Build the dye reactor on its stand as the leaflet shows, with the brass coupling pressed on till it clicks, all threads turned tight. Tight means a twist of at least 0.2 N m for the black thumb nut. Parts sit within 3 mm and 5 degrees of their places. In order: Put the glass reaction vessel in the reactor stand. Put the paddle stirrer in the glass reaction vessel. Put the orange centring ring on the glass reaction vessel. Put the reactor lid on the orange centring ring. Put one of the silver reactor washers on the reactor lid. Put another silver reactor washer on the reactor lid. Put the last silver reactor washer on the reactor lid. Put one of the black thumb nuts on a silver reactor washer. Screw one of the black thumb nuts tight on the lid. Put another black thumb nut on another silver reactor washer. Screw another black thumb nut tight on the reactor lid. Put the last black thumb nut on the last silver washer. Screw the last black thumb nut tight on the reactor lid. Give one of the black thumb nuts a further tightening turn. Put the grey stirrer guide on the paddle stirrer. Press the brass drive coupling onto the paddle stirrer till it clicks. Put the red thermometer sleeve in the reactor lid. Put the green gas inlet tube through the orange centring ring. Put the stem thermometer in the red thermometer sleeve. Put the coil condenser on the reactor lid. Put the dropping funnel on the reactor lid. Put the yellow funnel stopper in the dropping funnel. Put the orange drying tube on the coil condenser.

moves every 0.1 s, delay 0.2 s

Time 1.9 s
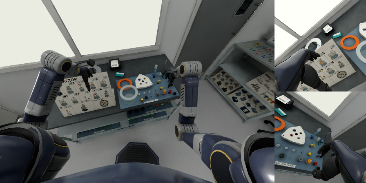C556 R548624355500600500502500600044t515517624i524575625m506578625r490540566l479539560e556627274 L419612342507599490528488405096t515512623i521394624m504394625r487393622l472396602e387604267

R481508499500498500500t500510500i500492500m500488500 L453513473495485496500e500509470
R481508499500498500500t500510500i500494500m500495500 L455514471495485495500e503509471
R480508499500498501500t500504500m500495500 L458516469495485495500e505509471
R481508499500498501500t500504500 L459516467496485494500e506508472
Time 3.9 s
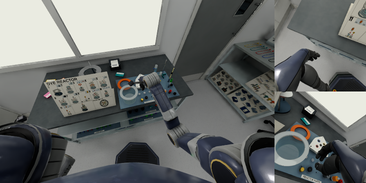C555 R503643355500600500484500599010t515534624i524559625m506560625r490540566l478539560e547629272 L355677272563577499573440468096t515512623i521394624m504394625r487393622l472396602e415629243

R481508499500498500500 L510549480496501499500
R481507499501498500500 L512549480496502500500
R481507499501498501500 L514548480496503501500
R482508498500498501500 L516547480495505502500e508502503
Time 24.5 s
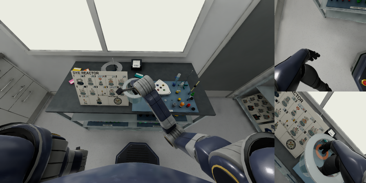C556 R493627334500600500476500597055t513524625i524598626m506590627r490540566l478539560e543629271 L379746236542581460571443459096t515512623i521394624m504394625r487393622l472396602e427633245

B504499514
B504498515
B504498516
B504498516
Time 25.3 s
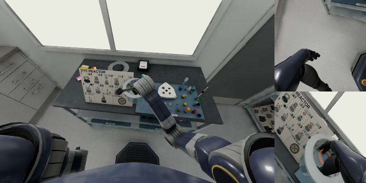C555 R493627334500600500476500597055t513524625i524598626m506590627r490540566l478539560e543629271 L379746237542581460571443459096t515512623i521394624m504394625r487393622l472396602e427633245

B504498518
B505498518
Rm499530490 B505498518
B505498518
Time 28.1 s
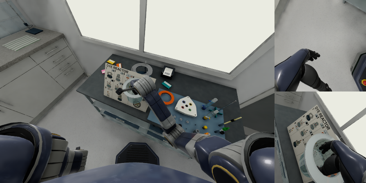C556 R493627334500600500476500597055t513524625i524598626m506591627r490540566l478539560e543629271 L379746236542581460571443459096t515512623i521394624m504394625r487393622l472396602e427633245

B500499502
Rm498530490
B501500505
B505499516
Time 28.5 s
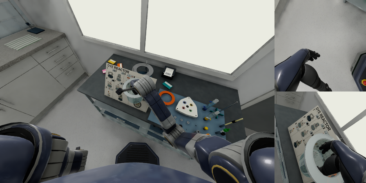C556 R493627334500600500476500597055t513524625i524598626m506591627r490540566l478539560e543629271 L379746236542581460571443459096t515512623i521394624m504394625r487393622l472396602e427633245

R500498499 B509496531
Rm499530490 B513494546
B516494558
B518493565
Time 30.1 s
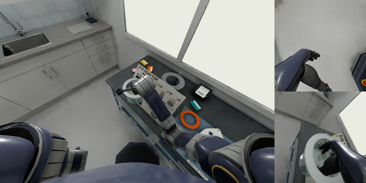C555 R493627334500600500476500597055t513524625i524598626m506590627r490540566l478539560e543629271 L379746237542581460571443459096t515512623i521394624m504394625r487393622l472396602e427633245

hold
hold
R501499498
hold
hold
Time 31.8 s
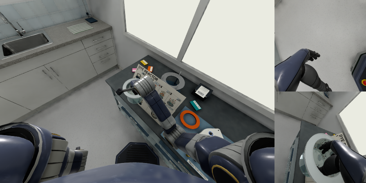C556 R493628334500600500476500597054t513524625i524598626m506589626r490540566l478539560e543629270 L379746236542581460571443459096t515512623i521394624m504394625r487393622l472396602e427633245

hold
hold
Rm499529490
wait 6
Rm498530490
hold
hold
hold
hold
Rm498531491
hold
Rm499532490
hold
hold
hold
Rm498530490
R501492499
R501481499500498500500
R502468499500497500500
R505456501500496500500
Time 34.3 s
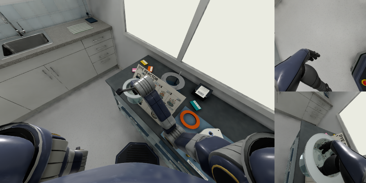C556 R493626334500600500475500597055t513524625i524598626m506590627r490540566l478539560e542628273 L379746236542581460571443459096t515512623i521394624m504394625r487393622l472396602e427633245

R512451506500494500500
R521451512500493500500
R532460518500493500500
R542473524500493500500
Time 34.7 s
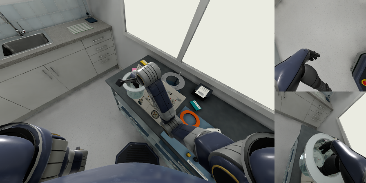C556 R496608336500600500468500595055t513524625i524598626m506590627r490540566l478539560e539619287 L379746236542581460571443459096t515512623i521394624m504394625r487393622l472396602e427633245

R547485527500493500500
R548493528500494500500m499531490
R548497529500495500500
R548498529500495501500
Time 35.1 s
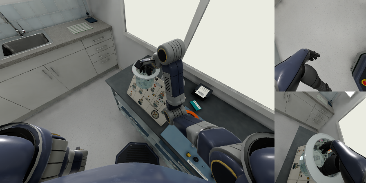C556 R514598347500600499458501591055t513524625i524598626m506590627r490540566l478539560e547613294 L379746236542581460571443459096t515512623i521394624m504394625r487393622l472396602e427633245

R548499528501495500500m499530490
R549499528501495500500
R549499528500495500500
R548498529501495500500
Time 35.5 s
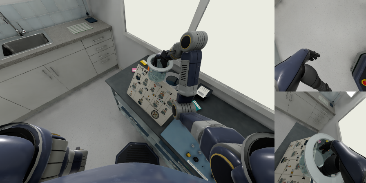C556 R535599360500600498451502587055t513524625i524598626m506590627r490540566l478539560e557609298 L379746236542581460571443459096t515512623i521394624m504394625r487393622l472396602e427633245

R548499529501494500500
R547502528501494500500
R544510526501494500500m498530490
R540522523501494500500
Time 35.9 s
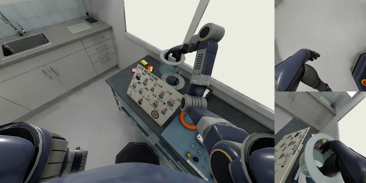C556 R556599373500600498443502582055t513524625i524598626m506590627r490540566l478539560e566600302 L379746236542581460571443459096t515512623i521394624m504394625r487393622l472396602e426633245

R531532518500494499500
R519539511500494499500
R508535504501495500500
R502526500501497500500
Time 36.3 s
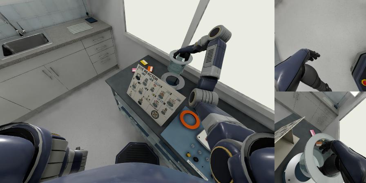C556 R571611383501600497435503576055t513524625i524598626m506590627r490540566l478539560e572597302 L378746236542581460571443459096t515512623i521394624m504394625r487393622l472396602e426633245

R500513499m499531490
R499505498
hold
hold
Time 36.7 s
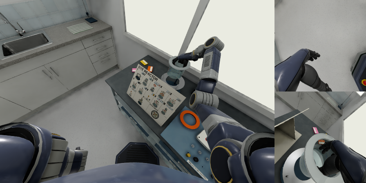C556 R573622384501600497432502574055t513524625i524598626m506590627r490540566l478539560e572599301 L379746236542581460571443459096t515512623i521394624m504394625r487393622l472396602e426633245

hold
Rm498531490
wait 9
Rm499530490
hold
hold
hold
hold
hold
hold
Rm498529490
hold
hold
hold
hold
hold
hold
Rm499531490
hold
hold
R501504498500499500500
R502513497
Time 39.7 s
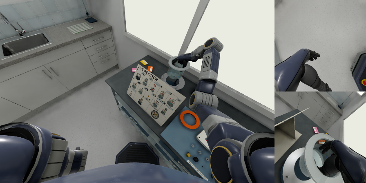C556 R573622384501600497432503574055t513524625i524598626m506590627r490540566l478539560e572599301 L379746236542581460571443459096t515512623i521394624m504394625r487393622l472396602e426633245

R504523497m498531490
R506528497
R505525497
R503517497
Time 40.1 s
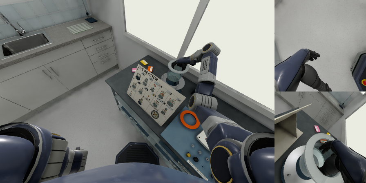C556 R575632383501600497432503573055t513524625i524598626m506591627r490540566l478539560e572603299 L379746236542581460571443459096t515512623i521394624m504394625r487393622l472396602e426633245

R501507498
hold
hold
hold
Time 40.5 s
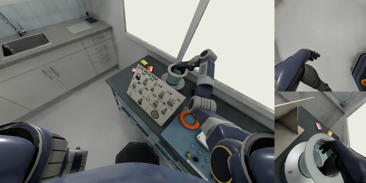C556 R575637383501600497432503573055t513524625i524598626m506591627r490540566l478539560e572604297 L379746236542581460571443459096t515512623i521394624m504394625r487393622l472396602e426633245

hold
hold
hold
hold
hold
Rm499530490
hold
hold
hold
hold
hold
hold
Rm498530490
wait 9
R500500498
R500502498501500500500
R500503499m499529490
R500503499
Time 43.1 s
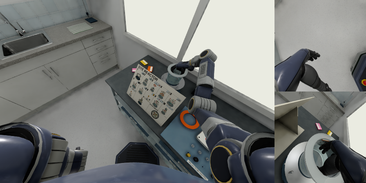C556 R575638382501600497432503573055t513524625i524598626m506591627r490540566l478539560e571605297 L379746236542581460571443459096t515512623i521394624m504394625r487393622l472396602e426633245

R500503499
R500503499
hold
Rm498531491
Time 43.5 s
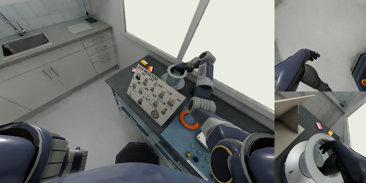C556 R575641383501600497432503573055t513524625i524598626m506590626r490540566l478539560e571605296 L379746236542581460571443459096t515512623i521394624m504394625r487393622l472396602e426633245

R500497498
Rm498531490
hold
hold
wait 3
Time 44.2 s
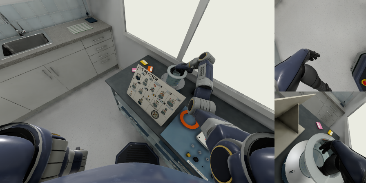C556 R575641382501600497432503573055t513524625i524598626m506591627r490540566l478539560e571606296 L379746236542581460571443459096t515512623i521394624m504394625r487393622l472396602e426633245

hold
hold
hold
hold
Rm499530490
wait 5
R500506499
R500516499m498530490
R500523498
R500524498
R499525499
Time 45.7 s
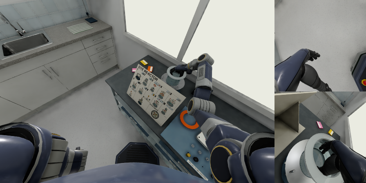C556 R576646383501600497432503573055t513524625i524598626m506590627r490540566l478539560e571607296 L379746236542581460571443459096t515512623i521394624m504394625r487393622l472396602e426633245

R499525499
R500525498
R500523498
R500516499
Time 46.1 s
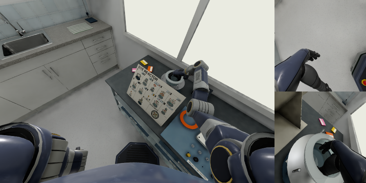C556 R575659382501600497432503573055t513524625i524598626m506590627r490540566l478539560e570608295 L379746236542581460571443459096t515512623i521394624m504394625r487393622l472396602e426633245

R500509499m499531490
R500503499
hold
hold
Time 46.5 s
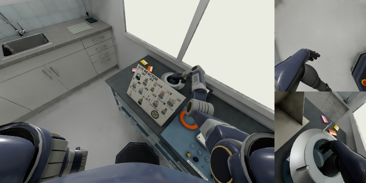C556 R575666382501600497432503573055t513524625i524598626m506591627r490540566l478539560e570608295 L379746236542581460571443459096t515512623i521394624m504394625r487393622l472396602e426633245

hold
hold
hold
hold
Rm498530490
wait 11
Rt503479498i500494500m500501498
Rt502487499i500489500m500491499
Rt502488499i500490500m500489499
Rt501495500i500490500m500487500
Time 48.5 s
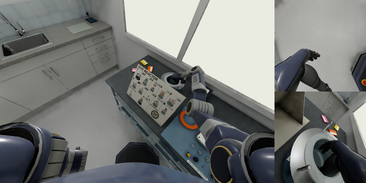C556 R575666383501600498432502573052t514523625i524594626m506586626r490540566l478539560e570608295 L379746236542581460571443459096t515512623i521394624m504394625r487393622l472396602e426633245

Rt501503500i500490500m500487500
Rt501508500i500490500m500487500
Rt501510500i500489499m500493499
Rt501503500i500487499m500495499
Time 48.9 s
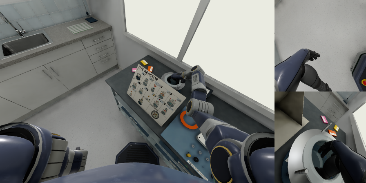C556 R575665383501600498432502573036t514523624i524581626m506569626r490540566l478539560e570608295 L379746236542581460571443459096t515512623i521394624m504394625r487393622l472396602e427633245

Rt500503500i500487500
Rt501505499i499498500m500496499r500500499
Rt503526490i498491497m499487495r500500498l501500498
Rt506542478i497482493m499480490r500500497l501500497
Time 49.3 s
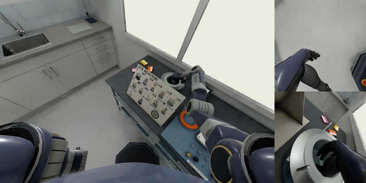C556 R576666383501600498432503573017t515531624i524566625m506562625r490540566l478539560e570608295 L379746236542581460571443459096t515512623i521394624m504394625r487393622l472396602e426633245

Ri498482493r500500497
Rt497480507i501502502m500511504r500500502l500500502
R500495499i501502502r500500502l500500502
R500487499i501502502m499513506
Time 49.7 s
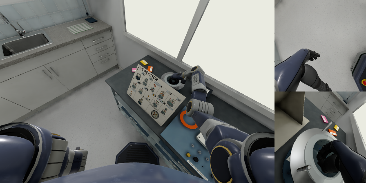C556 R575666383501600498432502573000t519554616i523560623m507548619r490540563l479539557e570608295 L379746236542581460571443459096t515512623i521394624m504394625r487393622l472396602e426633245

R500477499t498489503r500500501l500500501
R501468499m500501501
R501466499
R500471499
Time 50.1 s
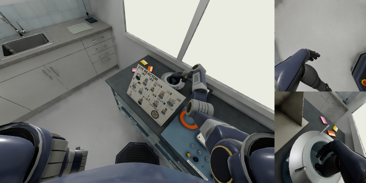C556 R575659383501600498432502573015t515532624i524563625m506562625r490540566l479539559e570608295 L379746236542581460571443459096t515512623i521394624m504394625r487393622l472396602e426633245

R499481499
R500491499
hold
hold
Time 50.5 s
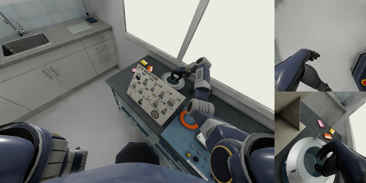C556 R575648383501600498432502573016t515531624i524563625m506562626r490540566l478539560e571607296 L379746236542581460571443459096t515512623i521394624m504394625r487393622l472396602e426633245

hold
hold
hold
R499499499
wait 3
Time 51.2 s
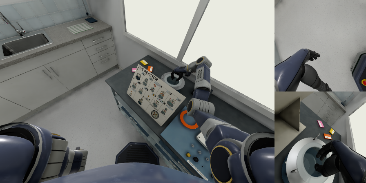C556 R575648383501600498432502573016t515531624i524563625m506562626r490540566l478539560e571607296 L379746236542581460571443459096t515512623i521394624m504394625r487393622l472396602e426633245

Ri500501500
Rt500491502i499511503m500495496
Rt500476503i498526503m499482478
Rt500464500i495535499m499481461
Rt500466497i495531496m500490459
Ri494518496m501498475
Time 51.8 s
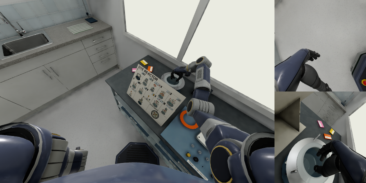C556 R575648383501600498432502573034t515516627i523581629m505549611r490540566l478539560e571607296 L379746236542581460571443459096t515512623i521394624m504394625r487393622l472396602e426633245

Rm501499490
Ri497502499m501500495
Rm500501496
hold
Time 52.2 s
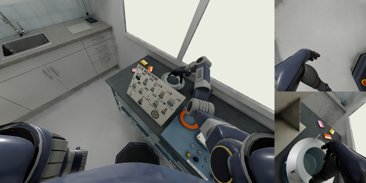C556 R575648383501600498432502573069t515489623i516604624m506542578r490540566l478539560e571607296 L379746236542581460571443459096t515512623i521394624m504394625r487393622l472396602e426633245

hold
hold
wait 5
R506498490500503500500t500512501i500493501
R513497480500506500500t500516501i500488501
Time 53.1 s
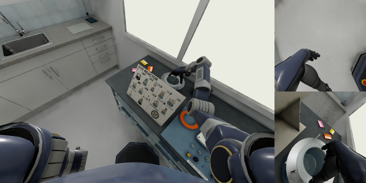C556 R575648382501600498432502573070t515488623i515604624m506544574r490540566l478539560e571607296 L379746236542581460571443459096t515512623i521394624m504394625r487393622l472396602e426633245

R520497469500509500500t500515501i500488501
R526496462500511500500t500512500
R529495457500513500500t500513500i500492499
R530494455500514500500t500513500i500491500
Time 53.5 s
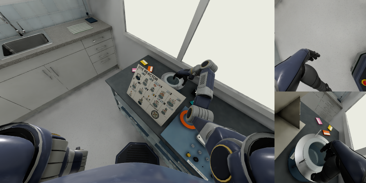C556 R583647371501600498442502581047t515505624i515590626m506544574r490540566l478539560e571616286 L379746236542581460571443459096t515512623i521394624m504394625r487393622l472396602e426633245

R530495454500514500500t500511500i500490500
R531495454500514500500t500509500i500489500
R531495454499514500500t500508500i500489500
R531495455499514500500t500508500i500487500
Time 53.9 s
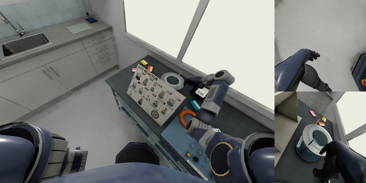C555 R596644351501600499461501592027t515520625i515579626m506544574r490540566l478539560e569625273 L379746236542581460571443459096t515512623i521394624m504394625r487393622l472396602e426633245

R531495455500514500500t501504499i501493499r500501499l500500499
R531495454500515500500t502521494i503477493m500500497r500501498l501500498
R531494454499515501500t500502499i500495499m501500500r500501500l501500500
R531494454499514500500t502517495i502481494m500500499r500500499l501500499
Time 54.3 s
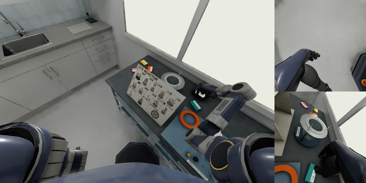C555 R610642332501600499482501598009t515530623i517563624m506544574r490540565l478539559e568629264 L379746237542581460571443459096t515512623i521394624m504394625r487393622l472396602e426633245

R531495455500514500500t499492503i498509503m500500502r500500501l500500501
R531495455500514500500t501509498i501493498m500500499r500500499l500500499
R531494455500514500500t499490503i498512504m500500501r500500501l500500501
R530494454500514500500
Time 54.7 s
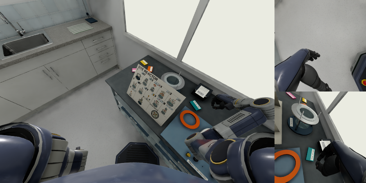C555 R625640309500600499507501600000t516538622i517555623m506544573r490541565l479539559e568630260 L379746237542581460571443459096t515512623i521394624m504394625r487393622l472396602e426633245

R531494454500514500500
R531495454500514500500
R531495455499514499500
R530495455499514499500
